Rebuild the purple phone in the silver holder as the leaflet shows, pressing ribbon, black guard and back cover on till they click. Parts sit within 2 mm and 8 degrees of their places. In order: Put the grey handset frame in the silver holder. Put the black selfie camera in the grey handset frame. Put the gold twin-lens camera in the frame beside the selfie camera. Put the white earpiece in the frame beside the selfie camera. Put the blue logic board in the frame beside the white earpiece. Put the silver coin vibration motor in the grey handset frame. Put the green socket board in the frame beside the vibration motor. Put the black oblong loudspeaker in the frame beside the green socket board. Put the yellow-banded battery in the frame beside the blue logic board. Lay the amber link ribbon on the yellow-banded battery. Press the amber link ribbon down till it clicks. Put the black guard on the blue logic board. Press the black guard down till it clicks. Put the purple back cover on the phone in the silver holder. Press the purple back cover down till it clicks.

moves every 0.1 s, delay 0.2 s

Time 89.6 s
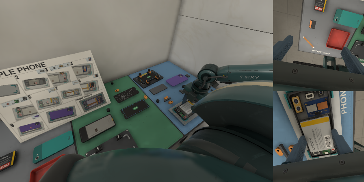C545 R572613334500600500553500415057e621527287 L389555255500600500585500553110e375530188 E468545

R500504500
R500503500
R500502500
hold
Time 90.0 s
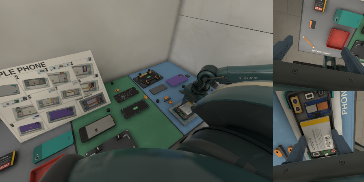C545 R572614334500600500553500415057e621527287 L389555255500600500585500553110e375530188 E468545

hold
hold
R500499499
hold
R500500500
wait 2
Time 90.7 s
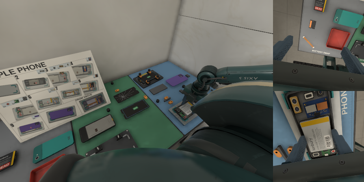C545 R572615334500600500553500415057e621527287 L389555255500600500585500553110e375530188 E468545

hold
R500500500500500500510
R500500500500500500508
hold
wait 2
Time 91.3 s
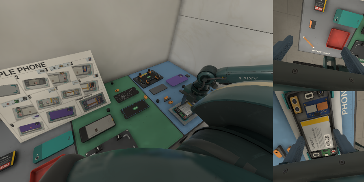C545 R572615334500600500553500415065e621527287 L389555255500600500585500553110e375530188 E468545

hold
R496496493
R491493486500500500460
R486495479500500500460
R484499476500500500460e501500497
R486503479500500500460e501502499
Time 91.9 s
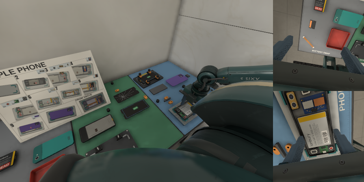C545 R569613330500600500553500415058e621526286 L389555255500600500585500553110e375530189 E468545

R490504486500500500460e500501502
R495503492500500500465e499500502
Re500500500
R500500500
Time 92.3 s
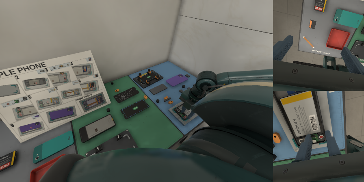C545 R564614322500600500553500415026e621527286 L389555255500600500585500553110e375530189 E468545

hold
hold
R500502500
R500503500
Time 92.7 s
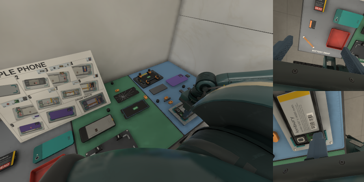C545 R564614322500600500553500415000e621527286 L389555255500600500585500553110e375530188 E468545

R500503500
R500503500
hold
hold
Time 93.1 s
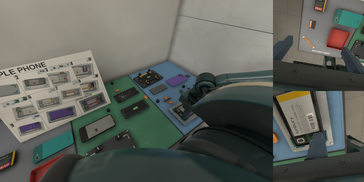C545 R564615322500600500553500415000e621527286 L389555255500600500585500553110e375530188 E468545

hold
R500500499
R499500499
hold
hold
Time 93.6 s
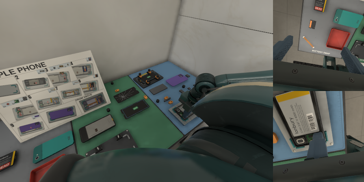C545 R564616322500600500553500415000e621527287 L389555255500600500585500553110e375530188 E468545

R500499500
R500497500
R500494500500500500522
R500495500
hold
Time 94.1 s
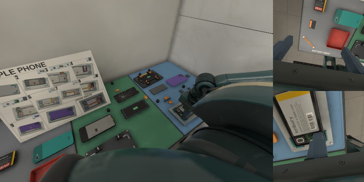C545 R564615322500600500553500415000e621527287 L389555255500600500585500553110e375530188 E468545

hold
hold
hold
hold
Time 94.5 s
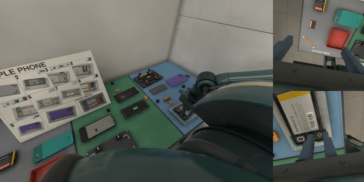C545 R564614322500600500553500415022e621527286 L389555255500600500585500553110e375530188 E468545

hold
R500498500
R500495500
R500493500500501500500
R500492500500504500500
R500490500500517500500
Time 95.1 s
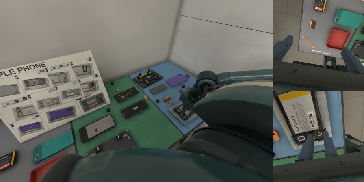C545 R564612322500600500553500415022e621527285 L389555255500600500585500553110e375530188 E468545

R500489500500531500500
R500490500500538500500e502504493
R500490500500539500500
R500491500500539500500
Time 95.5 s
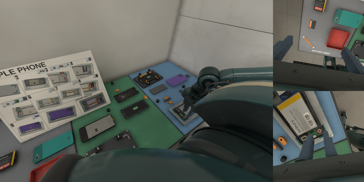C545 R564608322500600500525500403022e622526283 L389555255500600500585500553110e375530188 E468545

R500492500500538499500
R500494500499531500500
R500495501500523500500
R500497500500512500500
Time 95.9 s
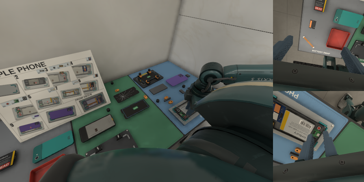C545 R564604321501600500469500405022e622526281 L389555255500600500585500553110e375529189 E468545

R500499500500504500500
hold
R500500500
hold
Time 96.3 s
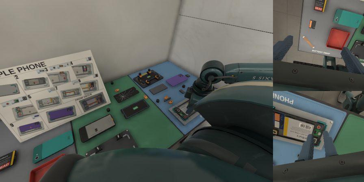C545 R564603322500600500454500411022e622526281 L389555255500600500585500553110e375529189 E468545

B498502502
B495507506
B492512510
B489517514
B485522518
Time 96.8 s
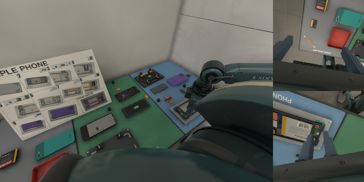C545 R563603321500600500455500411022e623526281 L389555255500600500585500553110e375529189 E468545

B483526521
B481528523
B479531526
B476534529
